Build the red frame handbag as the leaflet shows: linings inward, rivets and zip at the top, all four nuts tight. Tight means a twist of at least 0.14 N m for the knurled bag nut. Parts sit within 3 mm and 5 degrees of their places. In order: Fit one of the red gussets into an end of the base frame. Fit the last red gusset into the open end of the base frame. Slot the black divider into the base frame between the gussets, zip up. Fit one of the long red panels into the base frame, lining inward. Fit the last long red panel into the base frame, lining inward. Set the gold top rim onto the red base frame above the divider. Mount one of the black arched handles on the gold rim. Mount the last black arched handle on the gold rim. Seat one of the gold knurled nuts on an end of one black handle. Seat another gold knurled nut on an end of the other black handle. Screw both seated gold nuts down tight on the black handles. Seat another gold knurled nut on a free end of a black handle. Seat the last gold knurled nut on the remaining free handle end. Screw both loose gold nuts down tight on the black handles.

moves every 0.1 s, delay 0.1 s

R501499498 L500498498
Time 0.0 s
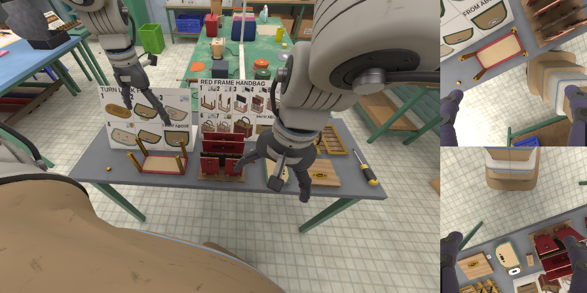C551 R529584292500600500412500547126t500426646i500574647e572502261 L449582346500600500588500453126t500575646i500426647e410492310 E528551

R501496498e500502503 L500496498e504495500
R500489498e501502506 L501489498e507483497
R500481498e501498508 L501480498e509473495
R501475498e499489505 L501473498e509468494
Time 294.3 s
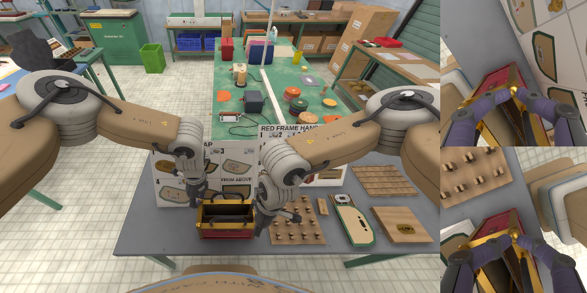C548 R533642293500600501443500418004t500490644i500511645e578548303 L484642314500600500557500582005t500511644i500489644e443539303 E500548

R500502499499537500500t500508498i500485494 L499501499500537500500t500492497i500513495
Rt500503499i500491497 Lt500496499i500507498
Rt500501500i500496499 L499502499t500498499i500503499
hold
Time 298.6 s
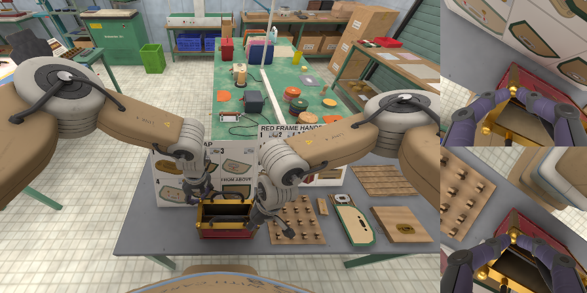C548 R533643294500600500414500448006t500489644i500511644e578549304 L485643314500600500585500552006t500511644i500488645e445536303 E500548

Rt500505499i500493498
Rt500502499i500497499 Li500504499
R500501498t500501499i500498499 L499502499t500499500i500502500
Rt500499500i500500499 L499501499t500501500i500499500
Rt500498500i500502500 Lt500503500i500497500
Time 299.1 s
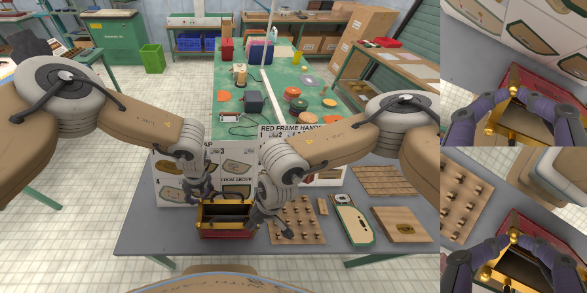C548 R533643293500600500414500449009t500487645i500512645e578549303 L485642314500600500586500551008t500512644i500487646e445536303 E500548

R500501499500496500500t500497500i500503500 L499501499500496500500t500506501i500495500
R500500498500477500500 L499501499500476500500t500505501
R500499498501456500500t500498500i500502500e495491501 L499500498500455500500
R499499498501444500500 L499499498500443500500t500502500i500498500
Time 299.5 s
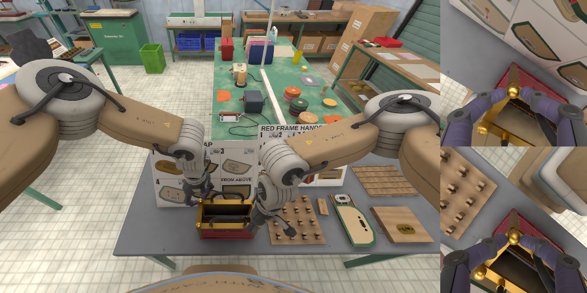C548 R533643293500600500433500426015t500484645i500516645e577547303 L484643313500600500566500575017t500517645i500483646e443539303 E500548

R499499498500441500500 L499498499501441500500t500503500
R500499499500441500500t500499500i500501500 L500499499501441500500t500503501i500498501
R500498499500441500500 L500499498500441501500
R500498499501442500500i500501501e495489501 L500499498499442500500e498513500
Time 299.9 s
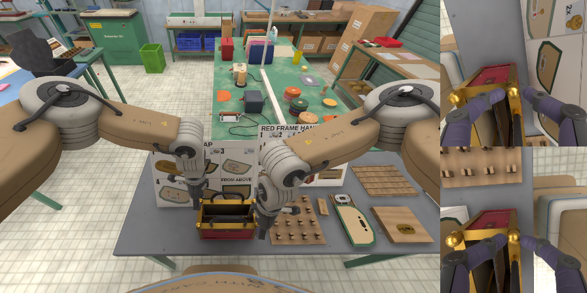C548 R533643293500600500511500401017t500483645i500516645e576544304 L484643313500600500488500599023t500520646i500481647e440545303 E500548

R500499499501442500500t500498501i500502501 L500499499500443500500
R500499499500441500500i500502501 L499499499500442500500
R500499499500446500500t500497501i500502501 L499499499500446500500
R500498499500466500500i500502501 L499499499500465500500
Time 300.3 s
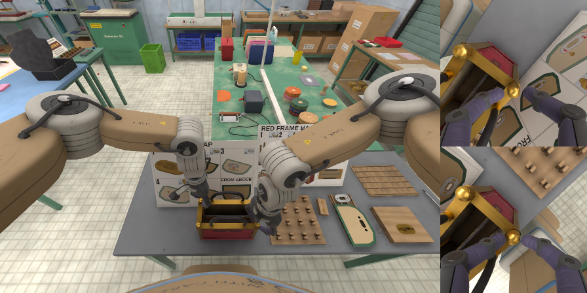C548 R533643293500600500580500440021t500481646i500518646e574540304 L484643314500600499420500560023t500520646i500480647e438550303 E500548

R500499499500486500500 L500499499500486500500
hold
L500499498
Rt500504500i500495500 Lt500495500i500505500
R499499498
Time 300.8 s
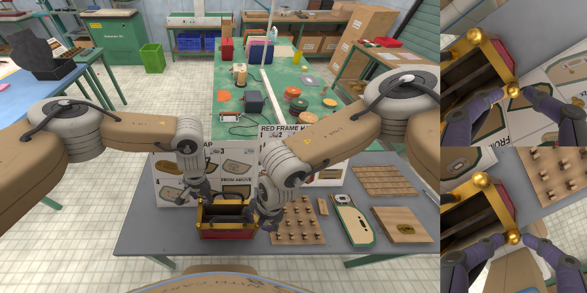C548 R533643293500600500587500450023t500480646i500519647e573540304 L484643313500600499413500550023t500520646i500480647e438551302 E500548

Rt500504500i500495500 L500500498501500500500t500495500i500506500
R500500498t500504500i500495500 Lt500495500i500506500
Rt500504501i500499500 Lt500496499i500506498
R500499499t500501500i500498499 Lt500486494i500520491
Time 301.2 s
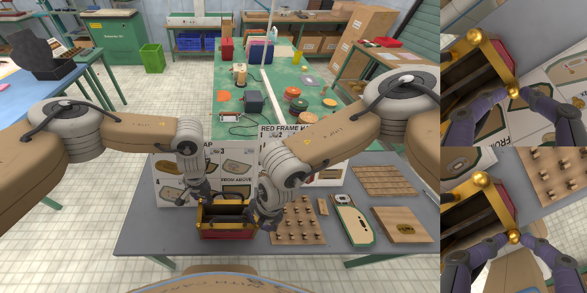C548 R533643293500600500587500450014t500484646i500515647e573540304 L484643313500600500413500550014t500515647i500485647e438551302 E500548

R500499499501504499500t500509496i500485494 L500500498500504500500t500477488i500532482
R500499499500523499500t500518490i500471485 L500500498500523500500t500475486i500535479
R500499499500544500500t500524486i500464478e503505500 L500500498500544500500t500475486e505489501
R500500499500556500500t500523487i500465479 L500500499500557500500t500476487
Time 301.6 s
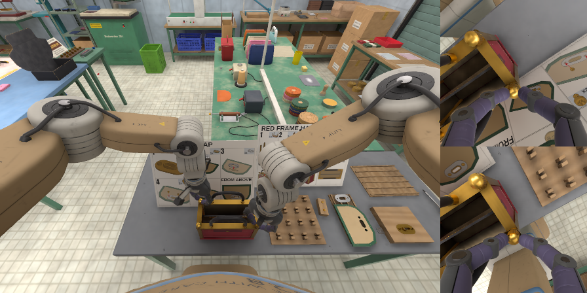C548 R533643293500600500574500433009t500487645i500513646e574541304 L485643313500600500425500566009t500513645i500488646e439549303 E500548

R500500499500559500500 L500500498500559500500
R500500499500560500500t500522489i500466480 L500500498500559500500
R500500499500559500500t500521489 L500500498500559500500
R500501498500558500500t500516492i500472485e502509499 L500500498500559500500
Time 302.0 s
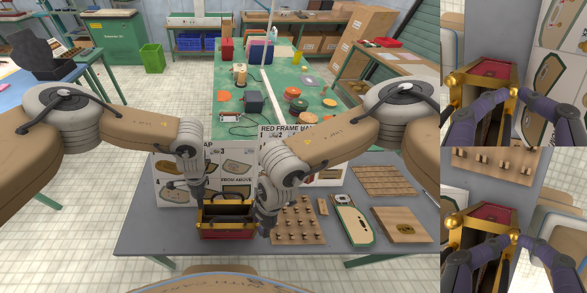C548 R533643293500600500500500400006t500488644i500512645e576545304 L484643313500600500498500600008t500513645i500488646e441544303 E500548

R500502499500558500500t500512495i500479490 L500500498500559500500e509486499
R500502499500558500500t500508497i500486494 L500500498500558500500
R500502499500556500500t500504499i500492497 L500500498500556500500
R500502499500537500500t500501500i500496499 L500500498500537500500
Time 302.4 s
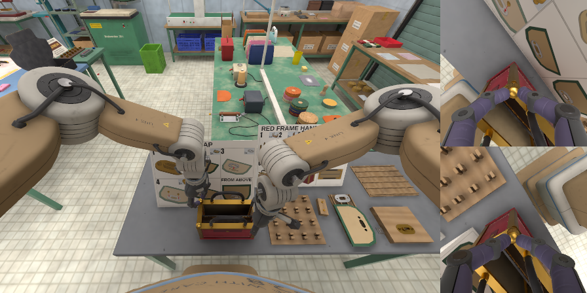C548 R532643293500600500427500432006t500488644i500511645e577548303 L485643314500600500572500569008t500513645i500488646e444538303 E500548

L500500498500515499500
hold
L499500498500501500500
R501502498
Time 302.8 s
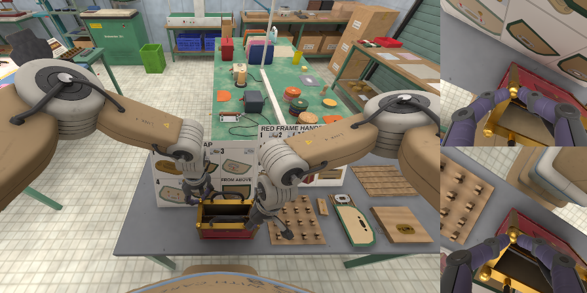C548 R532643293500600500414500449008t500487644i500511645e577549303 L484643314501600500586499552008t500513645i500488646e444537303 E500548

hold
Ri500496499 Lt500482491i500526486
R500501498t500501500i500499500 L500500498t500494498i500509497
Rt500499500i500501500 Lt500502500i500498500
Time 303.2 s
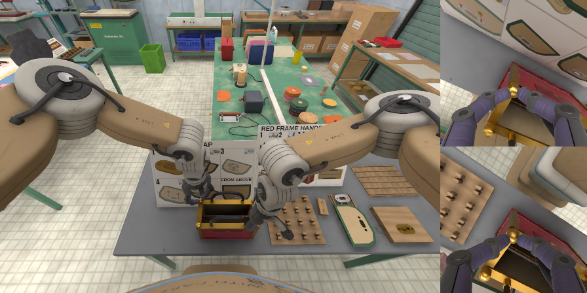C548 R533643293500600500414500449008t500487644i500512645e578549303 L484643314500600500586500551007t500512645i500489645e444537303 E500548

Rt500496500i500503500 Lt500504500i500496500
R500501498499496500500t500495500i500504500 L500500498500496500500t500505500i500495500
R500500498500477500500 L500500499500477500500
R500499499500456500500 L500499499500456500500
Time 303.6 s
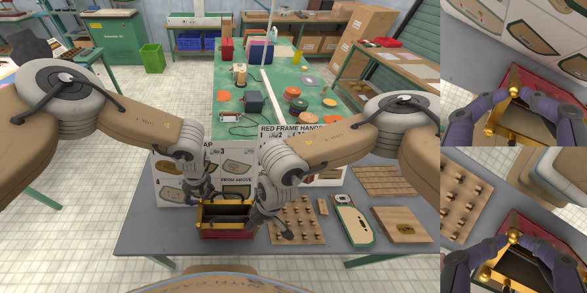C548 R533643293500600500415500448014t500484644i500514646e577549303 L484643313500600500585500553014t500516645i500485645e444537303 E500548

R500499499500444500500i500503500e495489501 L499499499500444500500t500502501i500498501e493511501
R500499499500442500500t500498501i500503501 L499499499500442500500i500498501
R499498498500441500500i500503501 L500499499501442500500t500502501i500498501
R500498499501441500500t500498501 L500499498500441500500
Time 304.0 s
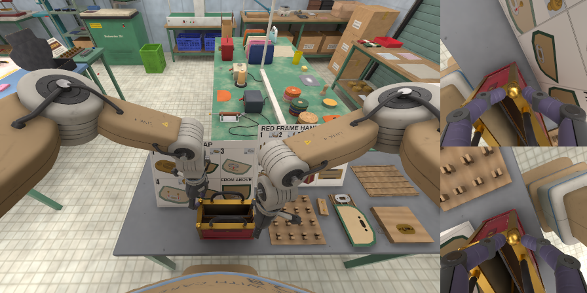C548 R533643293500600500480500402020t500481645i500518646e575544304 L485643313500600500520500598021t500519646i500482646e441543303 E500548

R500499499501443500500 L499499498500443500500i500499500
R500499499500441500500i500501500 L499499499500441500500i500499500
R500499499500442500500e495490500 L500499499500442500500
R500498499500445500500 L500499498500445500500
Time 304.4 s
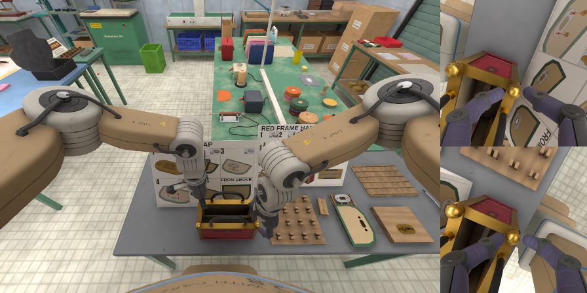C548 R533643293500600500558500419023t500480646i500519647e574541304 L484643313500600500441500581023t500520646i500480647e438549303 E500548

R500499498500464500500 L500499498500465500500
L500499499500486500500
R500499499
hold
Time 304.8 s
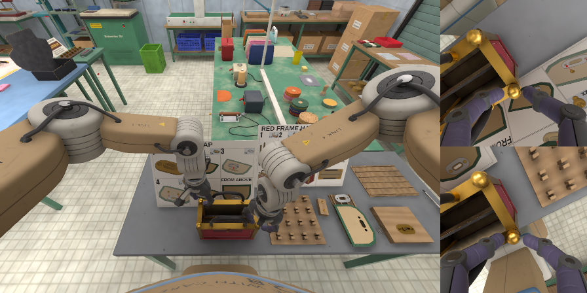C548 R533643293500600500586500450023t500480646i500520647e573540304 L485643313500600500413500550023t500520646i500480647e438551302 E500548

Rt500504500i500495500 Lt500495500i500505500
R499499499 L499499499
R499500499t500504500i500495500 Lt500495500i500505500
Rt500504500i500495500 Lt500499500i500505500
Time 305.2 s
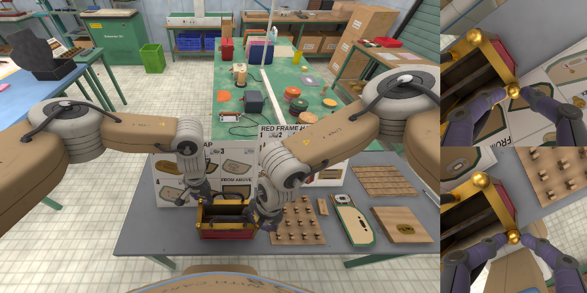C548 R533643293500600500586500449015t500484646i500516647e573540304 L484643313500600500414500550015t500516646i500484647e438551302 E500548

Rt500504501i500499500 Lt500499500i500501500
Rt500504499i500492497 Lt500490496i500515494
R500499499500504500500t500513494i500478490 L499499499500503501500t500480491i500527486
R500499499500523500500t500521488i500466481 L499499499500523501500t500474486i500535478e503492500
R500499499500544500500t500523487i500465479 L500500499500544500500t500476487i500534479
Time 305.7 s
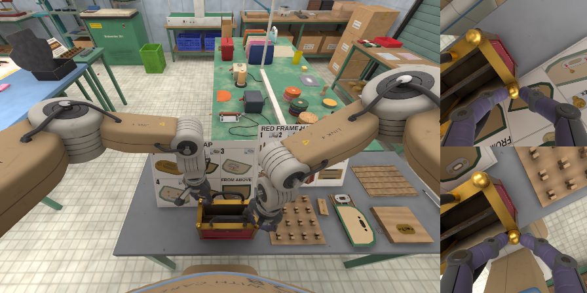C548 R533643293500600500584500445010t500486646i500514646e573540304 L484643314500600500416500554009t500513645i500487646e439550303 E500548

R500500500500556500500t500523487i500465479 L500500499500556500500i500534480
R500500499500558500500t500522488e506508500 L500500499500557500500
R500501499500559500500t500518491i500469482 L500500499500559500500e506486500
R500502499500559500500t500512495i500476488 L499500498500559500500t500479489i500531482
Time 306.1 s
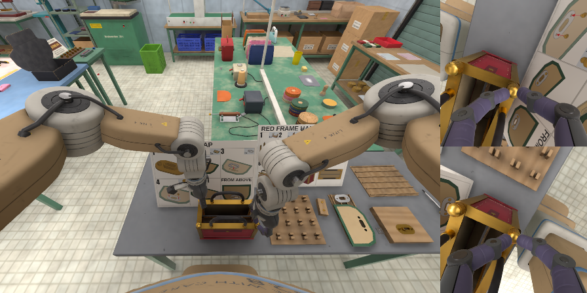C548 R533642293500600500522500402004t500490643i500511645e575543304 L484643314500600500477500597008t500512645i500488645e440544303 E500548

R500502499500560500500t500508497i500482492 L499501498500560500500t500482492i500528486
R500502499500560500500t500504499i500488495 L499502499500560500500t500489495i500521490
R500502499500559500500t500501500i500494498 L499502499500559500500t500493498i500515494
R500502499499555500500t500500501i500495499 L499502499500554500500t500497499i500509497
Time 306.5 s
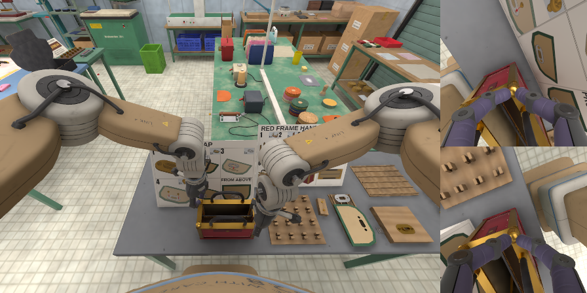C548 R532643293500600500443500418005t500489644i500511645e577548304 L484643314500600500558500582004t500510644i500489645e443539303 E500548

R500502499499536500500t500501500 L499502499500535500500t500499500i500505499
L499502499500515500500
R500502499500503499500
hold
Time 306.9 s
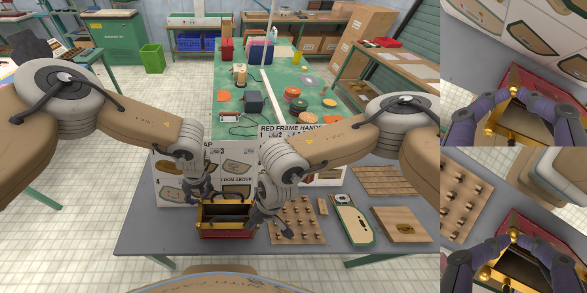C548 R532643294500600500414500449006t500488644i500511645e578549304 L484643314500600500586500551006t500511645i500488645e444537303 E500548

hold
Ri500496499 Lt500498500i500504499
R500501499t500501500i500499500 L499501499t500499500i500502500
Rt500499500i500501500 Lt500501500i500499500
R500501499500496500500t500496500i500503500 L500501499500496500500t500503500i500497500
R500501498500476500500t500495500i500505500e498495501 L500501498500476500500t500505500i500495500e500505501
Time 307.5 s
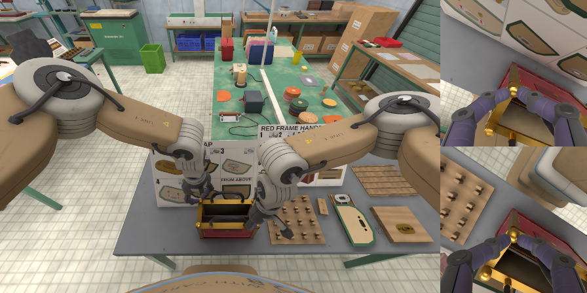C548 R532643294500600500414500449008t500488644i500513646e578549303 L484643314500600500586500551008t500512645i500487646e444537303 E500548

R500501498500455500500i500504500 L499501498500455500500
R500500498500444500500t500497500 L499500498500443500500t500503500i500497500
R500499498500441500500t500499500 L500499499500441500500
R499498498500440500500i500501500e495490501 L500499499500441500500t500502500i500498500
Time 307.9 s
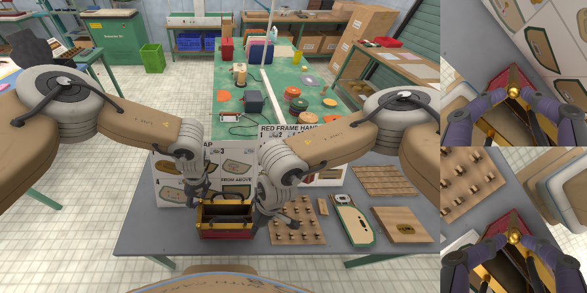C548 R533643293500600500459500409017t500483644i500517646e576546303 L484643313500600500540500592017t500517645i500483646e441542303 E500548

R500498499501441500500t500499501i500502501 L500499498500441500500t500503501i500498501
R500498499500442501500t500498502i500503501 L500499498500441500500i500498501
R500499499500443500500t500497502e496491501 L500499499501442500500e497511499
R500499499500443500500t500498501 L499499499500443501500
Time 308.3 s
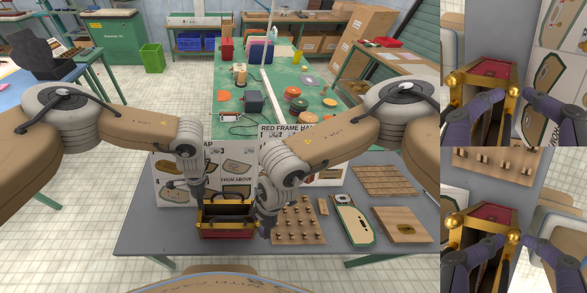C548 R533643293500600500541500409021t500481646i500519646e574542304 L485643313500600500458500591022t500520645i500481646e439547303 E500548

R500499499500445500500 L499499498500446500500
R500499499500465500500 L500499499500465500500
R499499499500486500500 L500499499500486500500
hold
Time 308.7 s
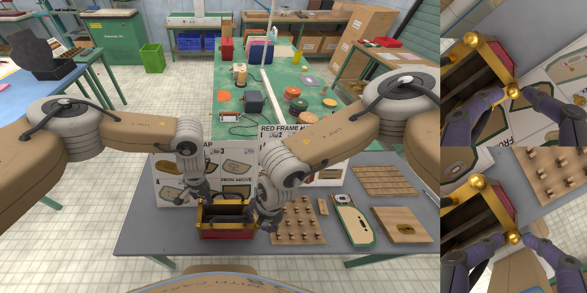C548 R533643293500600500586500450023t500480646i500519646e573540304 L484643314500600500413500550022t500520646i500481647e438551303 E500548

hold
Rt500505500i500495500 Lt500496500i500505500
R501500498501501501500 L500500498
Rt500505500 Lt500496500i500505500
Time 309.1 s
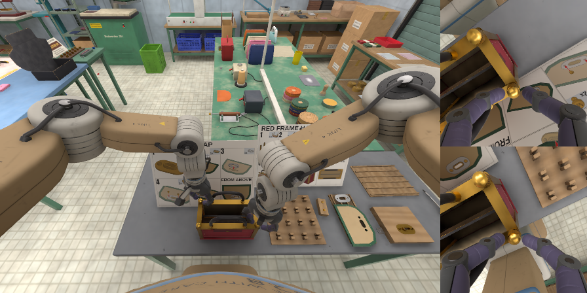C548 R533643293500600500587500450017t500483646i500517647e573540304 L484643313500600500413500549017t500517646i500484647e438551302 E500548

Rt500505500i500495500 Lt500496501i500505500
R500499499t500505498i500493498 Lt500500501i500502499
R500499499500503499500t500514493i500480491 L499499499501504500500t500491496i500515494
R500499499500523499500t500523488i500468482e499502500 L499499499500523500500t500482490i500528485
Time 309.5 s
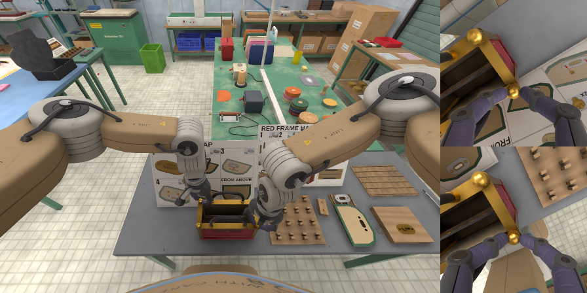C548 R533643293500600501586501449012t500486646i500514646e573540304 L484643313500600500414500551013t500515646i500486646e438551303 E500548

R500499499500544500500t500524487i500466479 L500499499500544500500t500476487i500535479
R500500499500556500500t500524487i500467480 L500499499500556500500t500478488
R500500499500558500500 L500499499500558500500i500534480
R500500499500558500500e505507500 L500500499500558500500t500478489i500533481
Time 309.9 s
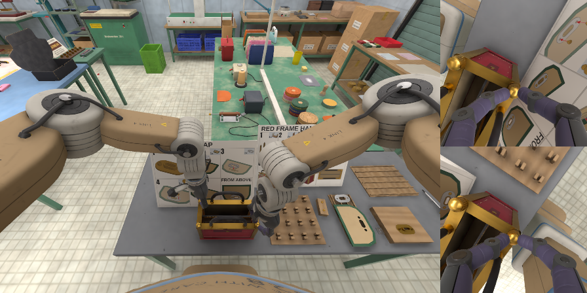C548 R533644293500600500532500405008t500487645i500512645e575544304 L484644313500600500468500595008t500513644i500488645e440547303 E500548

R500500499500559500500t500523488 L500500499500559500500e506485499
R500500499500558500500t500522489i500469483 L500500499500558499500t500482491i500529484
R500500499500560500500 L500501499500560500500t500487494i500522489
R500502499500558500500t500514494i500476488 L500502499500558500500t500492497i500516493
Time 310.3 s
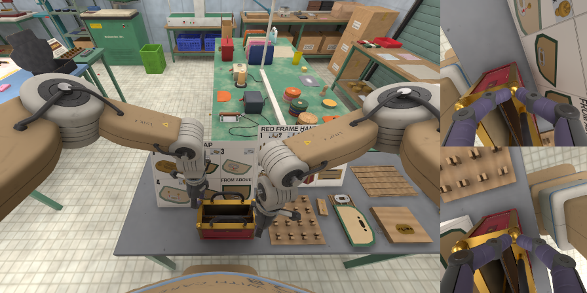C548 R533643293500600500451500413004t500490644i500511645e577547304 L485643314500600500549500587004t500510644i500489645e442541303 E500548

R500502499500554500500t500510496i500482492 L500502499500554500500t500497499i500510496
R500502498500536500500t500506498i500488495 L500502499500536499500t500500501i500504499
Rt500502500i500494498
Rt500501500i500496499 L500502499500502500500
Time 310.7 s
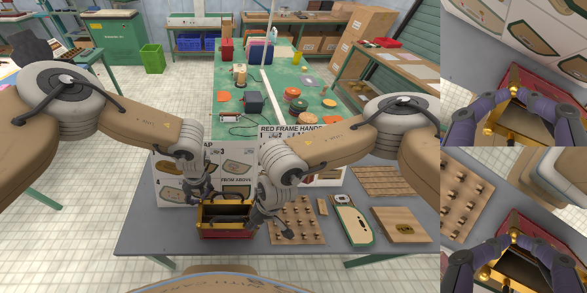C548 R533643293500600500414500449005t500489645i500511645e578550303 L484643314501600500586500551007t500512644i500488645e444538303 E500548

Lt500499500
hold
Ri500496499 Li500504499
Rt500501500i500499500 Lt500499500i500502500
R500501499t500499500i500501500 L500501498t500501500i500499500
Rt500497500i500503500 Lt500504500i500497500
R500501499500496500500t500495500i500505500 L499501498500496500500t500505500i500495500
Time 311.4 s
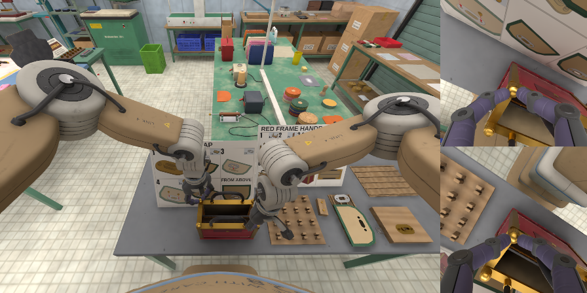C548 R533643293500600500414500449008t500488645i500513645e578549303 L484643314500600500586500551008t500512644i500487646e444538303 E500548

R500501498500477500500 L499501498500476500500i500496500
R500500498500456500500t500497500e496492501 L500499499500455500500t500503500e494509501
R499499498500444500500 L500499499501444500500
R499498499500441500500t500498500 L500499498501442500500t500502501i500498501
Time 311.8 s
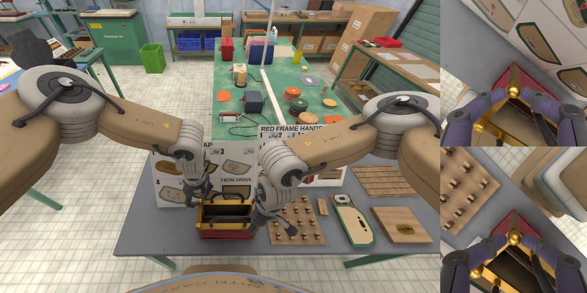C548 R533643293501600500442500419017t500483645i500517645e576547303 L484643313500600500558500582017t500517644i500483645e442541303 E500548

R500498499500442500500t500498501i500501501 L500499498500442500500t500502501i500498501
R500499499500442500500t500498501i500502501 L499499499500442500500t500502501i500498501
R500499499501441500500t500498501e495490501 L499499499500441500500t500502501e498511500
R500499499501442500500 L500499499500442500500i500499500
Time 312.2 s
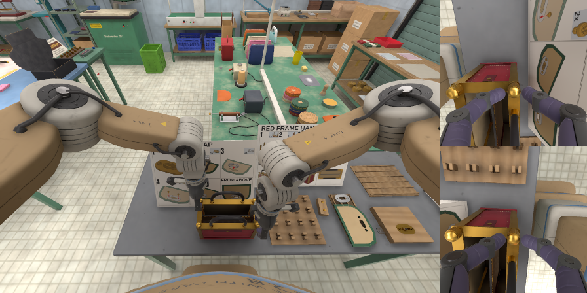C548 R533643293500600500521500402021t500481645i500518646e575543304 L484643313500600500479500598021t500519645i500481646e439546303 E500548

R500499498500441500500i500501500 L500498499500441500500i500499500
R500498498500445500500 L499499498500445500500
R500498499500464500500 L499499499500464500500
hold
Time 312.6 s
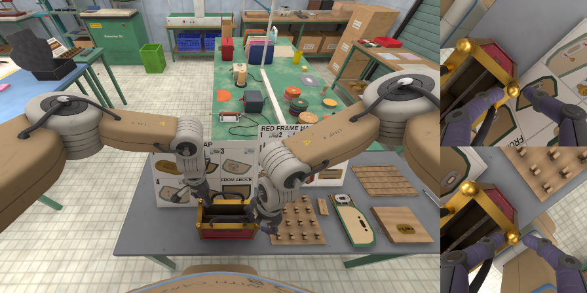C548 R533643293500600501584500446023t500480646i500519646e573540304 L484643313500600500416500554023t500520646i500480646e438551303 E500548

R500499499500498500500 L500499499500498500500
L500499498
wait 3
R499500499t500504500i500496500 L500499499t500495500i500505500
R499501499 L500500499
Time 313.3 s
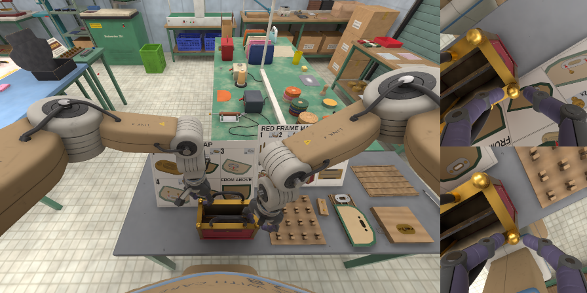C548 R533643293500600501587500450023t500480646i500519646e573540304 L484643313500600500413500550023t500520646i500480646e438551303 E500548

Rt500504500i500496500 Lt500495500
Rt500504500i500496500 Lt500495500i500505500
Rt500499500i500496500 Lt500496499i500506498
R500499498499504500500t500504498i500493497 L500499499500504500500t500487494i500520491
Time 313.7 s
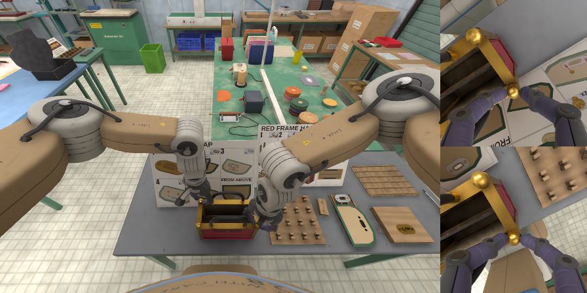C548 R533644293500600501587500450015t500484646i500516647e573541304 L484643313500600500413500550014t500515647i500485647e438551303 E500548

R500499498499523500500t500514494i500479490 L500499499500523500500t500478488i500532482
R499499499500544500500t500523489i500468482e503505500 L500499498500544500500t500476486i500535479
R499499499500556500500t500524488i500467481 L500499498500556500500t500477487i500534480
R499499499500559500500t500523488 L500499498500559500500t500477488
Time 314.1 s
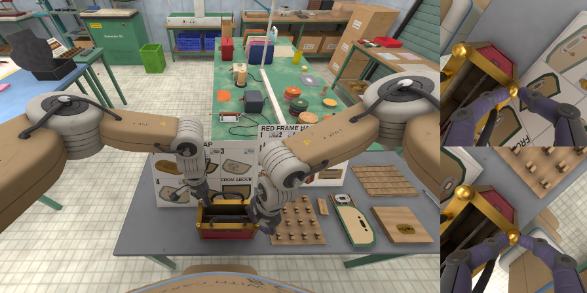C548 R533643293500600500550500414009t500487645i500513645e574542304 L484643313500600500450500586008t500513645i500488645e439548303 E500548

R500500499500558500500 L500500499500558500500i500533481e507486500
R500500499500559500500 L500501499500559500500t500481491i500529484
R500500499500559500500 L499502499500559500500t500485494i500523489
R500500499500559500500e503508499 L499502499500559500500t500490496i500517493
